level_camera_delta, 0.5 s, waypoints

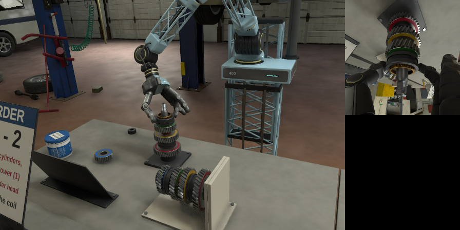R -69 493 1140, 24 82 -52, 91 0 41, 73, tips 0 -50 176, 30 105 173, 0 46 178, -30 96 176. Base. Camera 1628, -3 40 92, 100 7 0

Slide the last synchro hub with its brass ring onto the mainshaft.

R500501500500499500503t500497500i500502499m500501500r500500500 B500500500
